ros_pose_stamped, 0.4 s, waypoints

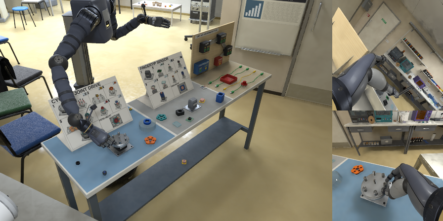R 283 -683 77, 39 44 -81, 75 -66 1, 10, tips 16 28 125, 15 64 126, 6 44 70, -10 41 62, -21 40 56. L 460 166 465, 35 -93 -7, -94 -35 -6, 96, tips 15 12 123, 21 -106 124, 4 -106 125, -13 -107 122, -28 -104 102. Base. Camera 636 -1690 963, -6 83 -56, 100 8 1
right_pose: {position: {x: 0.2830, y: -0.6831, z: 0.0768}, orientation: {x: -0.865, y: -0.394, z: -0.283, w: 0.125}}
right_gripper: {position: 0.0104}
right_thumb: {thumb_x: 0.0159, thumb_y: 0.0284, thumb_z: 0.1248}
right_index: {index_x: 0.0154, index_y: 0.0636, index_z: 0.1262}
right_middle: {middle_x: 0.0064, middle_y: 0.0439, middle_z: 0.0700}
right_ring: {ring_x: -0.0098, ring_y: 0.0408, ring_z: 0.0620}
right_little: {little_x: -0.0214, little_y: 0.0402, little_z: 0.0558}
left_pose: {position: {x: 0.4602, y: 0.1662, z: 0.4650}, orientation: {x: 0.589, y: -0.433, z: 0.572, w: 0.371}}
left_gripper: {position: 0.0960}
left_thumb: {thumb_x: 0.0150, thumb_y: 0.0120, thumb_z: 0.1231}
left_index: {index_x: 0.0211, index_y: -0.1056, index_z: 0.1242}
left_middle: {middle_x: 0.0040, middle_y: -0.1062, middle_z: 0.1253}
left_ring: {ring_x: -0.0126, ring_y: -0.1069, ring_z: 0.1215}
left_little: {little_x: -0.0282, little_y: -0.1044, little_z: 0.1022}
base: {forward: 0.0000, left: 0.0000, turn_left: 0.000}

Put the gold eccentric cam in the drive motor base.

right_pose: {position: {x: 0.2831, y: -0.6833, z: 0.0786}, orientation: {x: -0.865, y: -0.394, z: -0.284, w: 0.125}}
right_gripper: {position: 0.0110}
right_thumb: {thumb_x: 0.0148, thumb_y: 0.0283, thumb_z: 0.1246}
right_index: {index_x: 0.0148, index_y: 0.0651, index_z: 0.1253}
right_middle: {middle_x: 0.0065, middle_y: 0.0431, middle_z: 0.0741}
right_ring: {ring_x: -0.0097, ring_y: 0.0401, ring_z: 0.0661}
right_little: {little_x: -0.0213, little_y: 0.0393, little_z: 0.0584}
